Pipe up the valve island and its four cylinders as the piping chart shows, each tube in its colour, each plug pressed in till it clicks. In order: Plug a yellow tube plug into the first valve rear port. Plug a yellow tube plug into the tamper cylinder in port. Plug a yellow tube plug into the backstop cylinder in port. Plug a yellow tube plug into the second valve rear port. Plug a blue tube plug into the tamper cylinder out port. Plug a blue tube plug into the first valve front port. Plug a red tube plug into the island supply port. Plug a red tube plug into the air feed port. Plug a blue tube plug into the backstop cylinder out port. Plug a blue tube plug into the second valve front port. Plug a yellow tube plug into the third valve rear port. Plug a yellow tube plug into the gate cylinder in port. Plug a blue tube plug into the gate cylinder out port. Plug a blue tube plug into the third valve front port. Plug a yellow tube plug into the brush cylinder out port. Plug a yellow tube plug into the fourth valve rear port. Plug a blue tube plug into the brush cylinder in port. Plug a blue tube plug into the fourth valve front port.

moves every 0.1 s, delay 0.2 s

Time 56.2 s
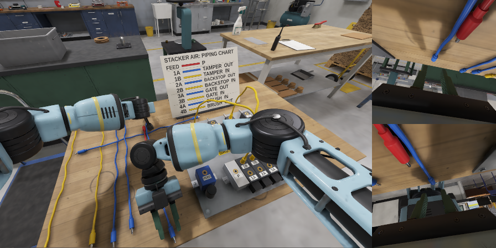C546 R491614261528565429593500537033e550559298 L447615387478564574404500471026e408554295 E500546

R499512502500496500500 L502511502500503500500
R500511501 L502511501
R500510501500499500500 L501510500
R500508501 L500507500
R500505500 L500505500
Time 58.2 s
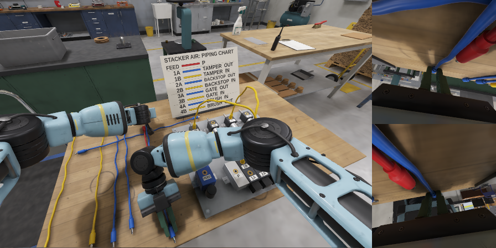C546 R491623262533564431591500543013e546564296 L447623388481564574403500475013e409558295 E500546

R508472502504496502500e509475507 L501474493494496498500
R517473500506493503500 L501478491488493497500
R522475499507491504500 L501480491485492496500
R523477499507490504500 L502482490485491495500
R523478499507490505500 L501484490485491494500e509485504
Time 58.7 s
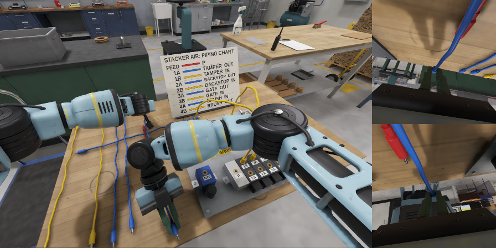C546 R495611263534569436588500548013e551554299 L448612385479571567405500470013e408551295 E500546

R523479499507490505500 L501485490485491493500
R523479500507491505500 L502486490486491493500
R524480502507491506500 L503487489487491493500
R526480505507490506500 L505487487487490493500
R528480508507491506500 L507488486487489493500
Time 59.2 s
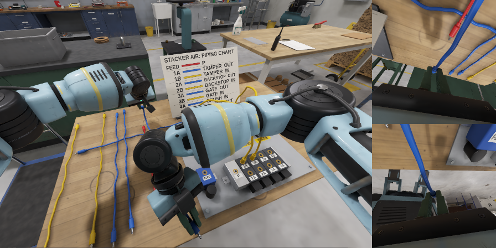C546 R506600262537579452579500562013e562542301 L448604380479588544410501456013e412545297 E500546

R530480511506491507500e536478494 L511489485488488492500
R532480515506491507500e540479491 L513490483489488492500
R533481520506492507500e545485488 L516491481491487492500
R534481524506493507500e549492485 L519494479492486492500
R536482528506493507500e551494481 L522496477493486493500
